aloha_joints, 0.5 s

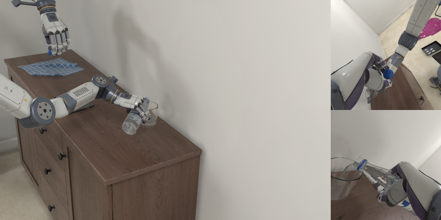R joints 41 4 -38 57 143 74 -91, 738 -201 88, 38 -26 -89, 58 -68 45, 29, tips 17 12 123, 21 62 128, 2 49 126, -12 55 121, -27 67 109. L joints 129 21 -121 107 -38 35 148, 439 -50 369, 0 0 -100, -3 100 0, 24, tips 15 -26 124, 21 -68 125, 4 -64 126, -12 -60 122, -28 -62 109. Torso joints 776. Camera -20 -1519 882, 49 75 -44, 85 -53 3
[2.251, 0.371, -2.109, 1.868, -0.656, 0.603, 2.590, 0.25, 0.015, -0.026, 0.124, 0.021, -0.068, 0.125, 0.004, -0.064, 0.126, -0.012, -0.060, 0.122, -0.028, -0.062, 0.109, 0.721, 0.062, -0.660, 0.988, 2.499, 1.288, -1.592, 0.30, 0.017, 0.012, 0.123, 0.021, 0.062, 0.128, 0.002, 0.049, 0.126, -0.012, 0.055, 0.121, -0.027, 0.067, 0.109, 0.776]

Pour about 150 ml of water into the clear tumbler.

[2.253, 0.372, -2.109, 1.871, -0.656, 0.602, 2.591, 0.09, 0.015, -0.034, 0.122, 0.020, -0.062, 0.124, 0.004, -0.062, 0.124, -0.013, -0.060, 0.122, -0.027, -0.062, 0.109, 0.725, 0.059, -0.660, 0.994, 2.503, 1.308, -1.621, 0.14, 0.018, 0.046, 0.116, 0.019, 0.031, 0.116, 0.005, 0.037, 0.120, -0.012, 0.052, 0.120, -0.027, 0.067, 0.109, 0.776]
